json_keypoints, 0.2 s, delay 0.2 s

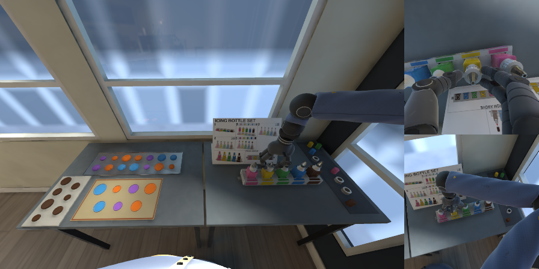R 641 -247 924, 0 0 -100, -2 100 0, 38, tips 0 -31 177, 15 29 178, -15 29 178. Base. Camera 138 13 1526, 73 17 -66, 23 -97 0
{"arm": {"points": [641.7, -246.3, 1043.6, 641.9, -275.7, 923.7, 640.7, -217.6, 923.5], "thumb": [0.0, -31.3, 176.7], "index": [15.2, 29.2, 177.9], "middle": [-15.2, 29.4, 177.7]}, "base": [0.0, 0.0, 0.000]}

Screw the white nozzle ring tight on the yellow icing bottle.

{"arm": {"points": [643.3, -245.4, 1043.9, 663.6, -266.6, 923.9, 622.5, -224.9, 923.9], "thumb": [0.0, -31.3, 176.6], "index": [15.2, 28.5, 177.8], "middle": [-15.2, 29.6, 177.7]}}
